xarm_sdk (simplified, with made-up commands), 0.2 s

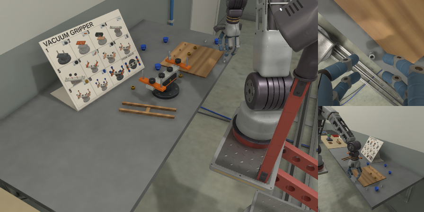R 548 -434 70, 0 1 -100, 71 -70 -1, 41, tips 19 -28 147, 18 28 147, -18 28 147, -18 -28 147. Base. Camera 270 809 750, 36 -67 -65, -88 -47 0
arm.set_servo_cartesian([548.2, -433.5, 70.3, -179.6, -0.4, 45.6])
arm.set_gripper_position(275)
arm.move_thumb(18.6, -28.4, 146.7)
arm.move_index(18.4, 28.3, 146.5)
arm.move_middle(-18.4, 28.3, 146.6)
arm.move_ring(-18.4, -28.2, 146.5)
base.move(0.0, 0.0, 0.0)

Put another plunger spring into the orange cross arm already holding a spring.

arm.set_servo_cartesian([539.6, -445.1, 65.3, -180.0, 0.0, 45.0])
arm.set_gripper_position(277)
arm.move_thumb(18.6, -28.2, 146.7)
arm.move_index(18.4, 28.8, 146.4)
arm.move_middle(-18.4, 27.8, 146.7)
arm.move_ring(-18.4, -27.9, 146.7)
base.move(0.0, -0.2, 0.0)
